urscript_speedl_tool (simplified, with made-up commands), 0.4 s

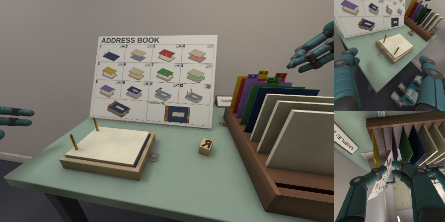R 324 35 333, -66 75 3, -15 -9 -98, 10, tips 0 -14 146, 12 13 147, -12 13 147. L -284 125 198, 79 44 44, 57 -26 -77, 126, tips 0 75 145, 12 -74 147, -12 -74 147. Base. Head 6 27. Camera 232, 0 45 89, 100 0 0

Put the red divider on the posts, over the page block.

right: speedl(in_tool([0.014, -0.007, 0.002, -0.03, 0.03, -0.05]), a=5)
right: rq_move(236)
right: set_thumb([0.000, 0.000, 0.000])
right: set_index([0.000, 0.000, 0.000])
right: set_middle([0.000, 0.000, 0.000])
left: speedl(in_tool([0.000, 0.000, 0.000, 0.00, 0.00, 0.00]), a=5)
left: rq_move(0)
left: set_thumb([0.000, 0.000, 0.000])
left: set_index([0.000, 0.000, 0.000])
left: set_middle([0.000, 0.000, 0.000])
set_base([0.000, 0.000, 0.000])
set_head([0.00, 0.00])
